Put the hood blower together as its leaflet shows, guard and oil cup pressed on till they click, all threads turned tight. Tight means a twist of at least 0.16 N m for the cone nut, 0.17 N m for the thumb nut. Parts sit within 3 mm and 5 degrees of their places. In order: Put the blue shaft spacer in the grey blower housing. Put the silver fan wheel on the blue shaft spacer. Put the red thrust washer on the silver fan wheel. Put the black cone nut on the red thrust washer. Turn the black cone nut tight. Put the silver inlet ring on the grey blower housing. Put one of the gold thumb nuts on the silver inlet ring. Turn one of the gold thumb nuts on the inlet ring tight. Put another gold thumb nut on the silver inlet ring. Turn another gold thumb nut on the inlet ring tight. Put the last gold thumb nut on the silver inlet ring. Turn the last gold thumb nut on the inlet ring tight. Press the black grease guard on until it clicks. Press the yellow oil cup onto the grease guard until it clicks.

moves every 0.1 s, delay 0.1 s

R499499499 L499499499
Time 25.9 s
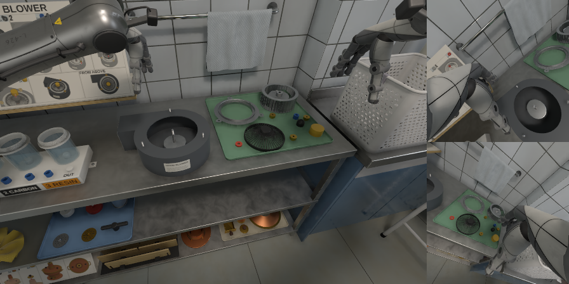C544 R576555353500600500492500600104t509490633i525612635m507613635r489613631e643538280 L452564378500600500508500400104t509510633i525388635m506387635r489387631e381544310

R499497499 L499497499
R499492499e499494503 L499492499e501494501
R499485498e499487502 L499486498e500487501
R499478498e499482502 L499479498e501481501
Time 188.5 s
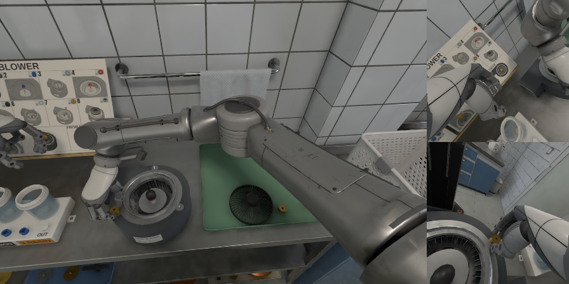C544 R427639323501600500451501413017t516532634i526566635m507565635r489543569e518564330 L380598339500600500474500403040t514478634i525421635m507421635r489457571e347528232

R501498499500542502500t501513497i498491498m500492497r500500497
R501498499500528502500t501515496i499490497m500491496r500500497e501461502
R502499499499516501500t501516495r500501497e494469497
R502499499500510501500t501516495r500501497
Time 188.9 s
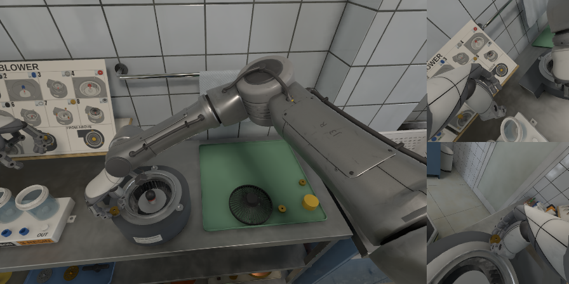C544 R426639323501600500412501452017t516532634i526566635m507565635r489544566e525548335 L380598339500600500474500403040t514478634i525421635m507421635r489457571e347528232

R502498499500509501500t500516495i498492497m500492497r500501497
R502499499500509500500t500516495
R501498502501510500500t500515495r500501498e484476490
R500498503502510501500t500515495
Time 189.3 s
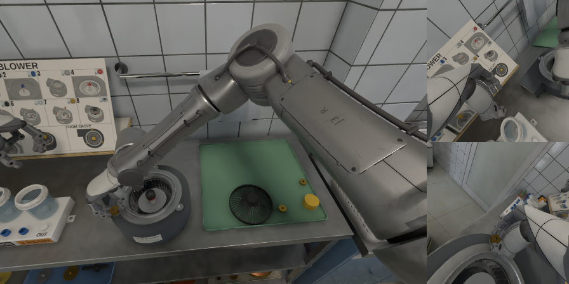C544 R426638323500600499406500467016t516533634i526566635m507565635r489545562e521536332 L380598339500600500474500403040t514478634i525421635m507421635r489457571e347528232

R502499498500509500500t500515496r500502499e498498499
R503500496499509500500t500515496i497490497e510511506
R503499497499509500500t500515496e519523511
R503499498500509501500t500515495
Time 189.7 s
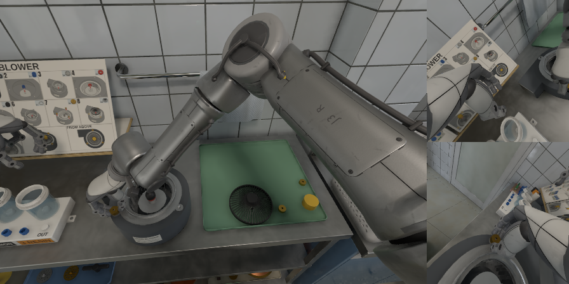C544 R426639324501600500402501482016t516533634i526566635m507565635r489547560e521535332 L380598339500600500474500403040t514478634i525421635m507421635r489457571e347528232

R503500497500517500500t500514496e523540511
R503500497500536499500t500514496e524558508
R503500498500550500500t499514496m500490496
R503499499501555501500t499514496e494549494
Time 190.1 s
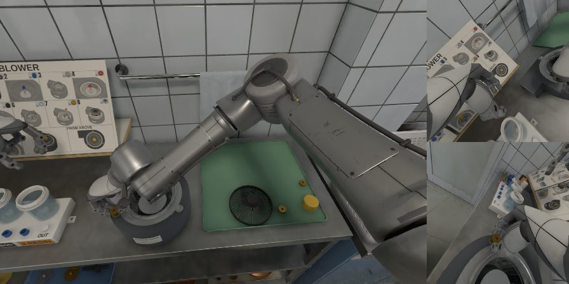C544 R427640323501600499401502514016t516534634i526567636m507566636r489547560e532553336 L380599339500600500474500403040t514478634i525421635m507421635r489457571e347528232

R502499498501555500500t499513496
R502499498501556499500t499513496e466526484
R502499498501545499500t499514496e468524483
R502499498501523499500t499514496m499491496e483529486
